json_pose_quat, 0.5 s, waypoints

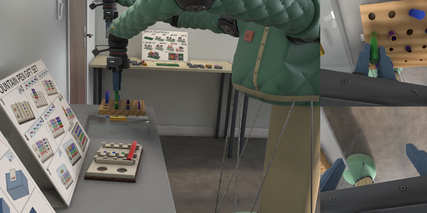R 551 -633 305, 0 0 -100, -34 -94 0, 110. L 652 -182 136, 0 0 -100, -63 -78 0, 14. Camera 1089 1123 422, -42 -87 -25, -91 42 5
{"right": {"position": [0.551, -0.633, 0.305], "rotation": [0.001, -0.985, 0.173, -0.001], "gripper": 0.110}, "left": {"position": [0.652, -0.182, 0.136], "rotation": [0.001, -0.943, 0.332, 0.001], "gripper": 0.014}}

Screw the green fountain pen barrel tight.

{"left": {"position": [0.652, -0.182, 0.126], "rotation": [0.001, -0.706, 0.708, 0.002], "gripper": 0.000}}
